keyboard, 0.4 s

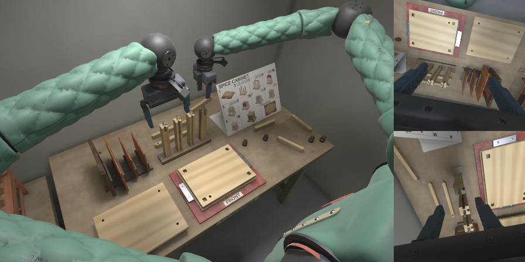R 38 649 828, 0 100 0, 53 0 -85, 56. L -79 491 509, 5 100 1, -86 5 -50, 110. Base. Camera 998, 1 74 67, 100 -1 0

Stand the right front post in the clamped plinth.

L> a2 r4 s2 k1 q1 j2
